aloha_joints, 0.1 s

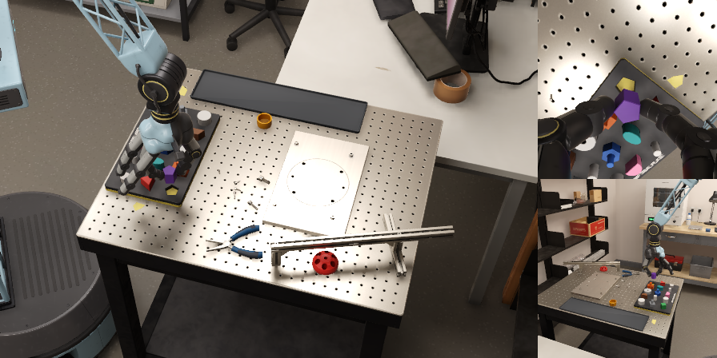R joints 50 28 9 122 -11 32 145, 449 -369 970, -3 -1 -100, -100 -4 4, 24, tips 0 -26 176, 30 113 167, 0 22 178, -30 106 170. Torso joints 558. Base. Camera 283 -1594 2383, 20 61 -76, 95 -30 1
[0.876, 0.485, 0.157, 2.126, -0.193, 0.565, 2.535, 0.16, 0.000, -0.026, 0.176, 0.030, 0.113, 0.167, 0.000, 0.022, 0.178, -0.030, 0.106, 0.170, 0.558, 0.000, 0.000, 0.000]

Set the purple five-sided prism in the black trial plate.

[0.853, 0.524, 0.133, 2.131, -0.208, 0.516, 2.548, 0.06, 0.000, -0.020, 0.174, 0.030, 0.114, 0.167, 0.000, 0.015, 0.176, -0.030, 0.106, 0.170, 0.558, 0.000, 0.000, 0.000]
